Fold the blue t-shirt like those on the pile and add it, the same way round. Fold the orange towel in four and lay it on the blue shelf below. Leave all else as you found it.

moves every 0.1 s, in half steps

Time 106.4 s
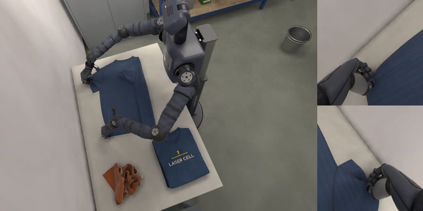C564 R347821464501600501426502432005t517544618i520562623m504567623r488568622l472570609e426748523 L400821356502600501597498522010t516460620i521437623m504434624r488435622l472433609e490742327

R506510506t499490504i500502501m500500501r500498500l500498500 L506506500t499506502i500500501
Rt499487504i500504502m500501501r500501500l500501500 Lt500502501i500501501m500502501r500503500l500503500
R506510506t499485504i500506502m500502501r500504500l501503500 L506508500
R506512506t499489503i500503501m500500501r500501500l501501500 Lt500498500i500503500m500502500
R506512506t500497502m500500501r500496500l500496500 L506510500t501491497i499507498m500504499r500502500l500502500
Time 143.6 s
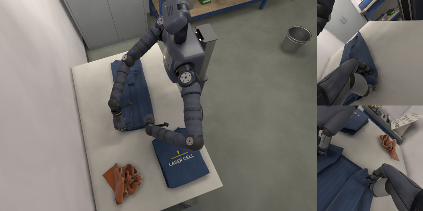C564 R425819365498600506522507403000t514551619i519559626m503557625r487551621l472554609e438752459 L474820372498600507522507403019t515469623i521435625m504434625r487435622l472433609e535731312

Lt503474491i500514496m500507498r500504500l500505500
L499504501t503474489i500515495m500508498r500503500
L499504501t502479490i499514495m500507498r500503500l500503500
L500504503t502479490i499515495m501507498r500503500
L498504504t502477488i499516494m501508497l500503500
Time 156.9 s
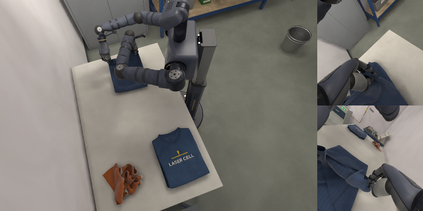C564 R393788492504598483522482404000t514551619i519559626m504557625r487551621l472554609e454745555 L443789505508593464521463409000t516453621i530445625m504442626r487448622l472447609e436730421

R495546518 L495546518497500500500t504473485r500501500e516546523
R497546514497500500500 L497546517497500500500i490518492l500501500e516540520
R497544511 L497546514497500500500i492520491
R498544510 L498544510497500500500m502513494r500501499e515532516
R498544507 L498544507497500500500t505473484e518540513
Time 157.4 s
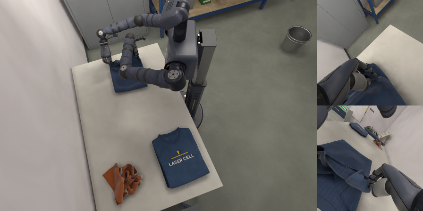C564 R392801496504598481522481404000t514551619i519559626m504557625r487551621l472554609e454750553 L442801510509592461521460411000t516452621i530445625m504441626r487449622l472448609e440741427

R498544504499500499500 L500542506497500500500i489517492e517534512
R498540504 L498540504e514526512
R500538503499500501500 L500538503497500500500i493521490e515530507
R501534501499500501500 L501534501e517534506
R500520500 L501522501i499525489
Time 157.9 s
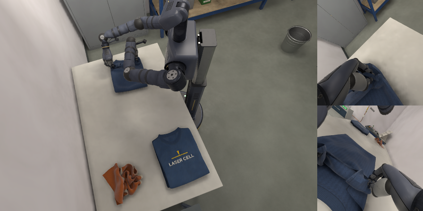C564 R392812497504598480522479405000t514551619i519559626m504557625r487551621l472554609e454754549 L442812511510591459520458412000t513452621i523441627m504440627r487449621l472448609e445750430

hold
hold
hold
hold
hold
R500500497 L500500497
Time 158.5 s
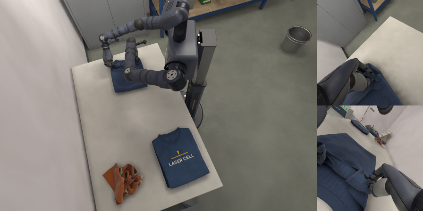C564 R392813497504598480522479405000t514551619i519559626m504557625r487551621l472554609e454754549 L442813511509591459521458412000t513452621i523441627m504440627r487449621l472448609e445751430

hold
hold
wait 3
R501498501i501478491 L500498500503500500500t506474485
R500498503503500500500t504513493i501483493m501493497r500502500l500502500 L499496501507500502500t505482490i497519492m500512494r500499500l500498500
R498498504506500500500t502497501i502492497m501499499r500506500l500505500 L500496503510500502500t503499499i498508496m500506497r500494500l500495500
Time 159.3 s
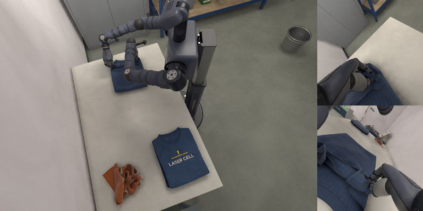C564 R392812497504598481522480404000t514550619i519559626m504557625r487552621l472554609e454754549 L441813511509592461521460411000t513452621i523441627m504440627r487449622l472448609e445751428

Rt501484505i502500500m500503501r500509500l500507500 L500498503510500502500t502512503i498501498m500502498r500492500l500494500
R500498503504500502500t500481505i500502499m500505500r500508500l500507500 L499498501507500502500t502516503i498498499m501499498r500491500l500493500
R498498504504500502500t500482504l500506500 L500498503507500502500t502515503r500495500l500494500
R498498504504500502500t500491501i500505500m500504500r500504500l500505500 L500498503508500503500t502514501i499495500m501495499r500495500l500493500
R498498504m500504500r500504500l500504500 L500498503510500502500t501506501i499494500m501495500r500496500l500494500
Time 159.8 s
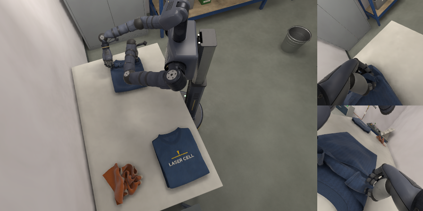C564 R392812498503599485522484404017t515529625i521562625m504562625r487562621l472564609e454753550 L441812512507595469521468408017t515471625i521438625m504438625r487438621l472437609e444752425

R498498504504500502500t500498500i500504500m500504500r500505500l500504500 L500496503508500500500t500502500i499493500m501494500r500495500l500494500
R500498503506500500500t500497500i500504500m500504500r500504500l500504500 L500496503507500502500t499501500i500492500m501493500r500495500l500494500
R500498503t500497500i500504500m500504500r500504500l501504500 L498496504508500503500i500493500m501494500
R500498503503500500500t500497500i500504500m500503500r500503500l501504500 L498498504508500503500t499504500i500493500m500494500r500496500l500496500
R500498503504500502500t500496500i500504500m500503500r500504500l500504500 L499498501510500502500t500503500r500497500l500497500
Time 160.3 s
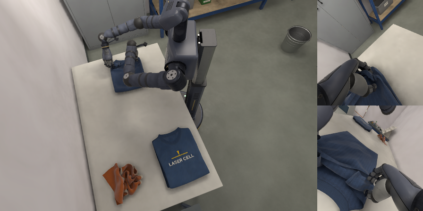C564 R391812500503599488522488403027t515526624i521568625m504568625r487569621l473571609e454752550 L441812513505597476522476406032t515475625i521428625m505427625r487431621l472429609e444754422

R498498504504500502500t500496500m500503500l500503500 L500498503508500500500t500505500i500495500m500496500r500495500l500496500
R500498506504500502500t500496500i500503500m500504500r500504500l500504500 L500498503507500502500
R500500506504500502500t500496500i500503500m500504500r500503500 L500498503508500503500t500505500i499495500m500496500r500495500l500495500
R498498504504500502500t500496500i500504500m500504500r500504500l500504500 L500498503510500502500i500498500m500498500
R500498503503500500500 L500498503508500500500i500502500m500501500
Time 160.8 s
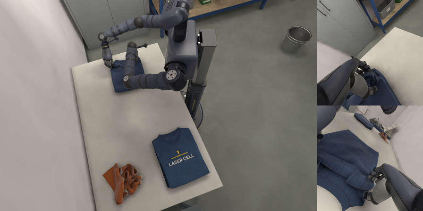C564 R391811501502600492522492403039t515520624i521574625m504574625r487574621l473576609e454751551 L441811514504599485522484404044t515481625i520421625m504422625r487424622l472422610e443756418

L500498500504500502500
Lm500502500
hold
hold
hold
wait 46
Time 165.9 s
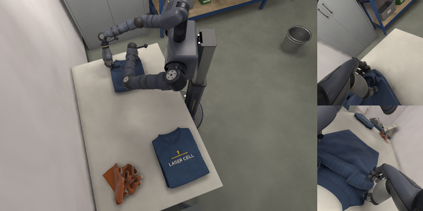C564 R391811501502600493522492403041t515519624i521575625m504575625r487576621l473578609e454751551 L441811515503599486522486404043t515482625i521424625m504424625r487424622l472422609e443756418

R512490492513498502500 L495492491514498503500
R522480485524498505500 L490484484528498506500
R524478482525498506500 L492482480531498506500
R526482484522496506500 L493486481530496508500
R523486486521496505500 L492490486525496506500
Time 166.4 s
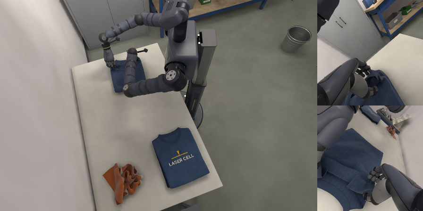C564 R396807498497599510525511404041t515519624i521575625m504575625r487576621l473578609e455747555 L438808512498600508525508403043t515482625i521424625m504424625r487424622l472422609e444761404

R519490491517498503500 L492492488521498505500
R516494490511498503500 L493496490514500503500
R514496492507500502500 L492498491510500502500
R511502495 L492502494
R509508495 L494508494
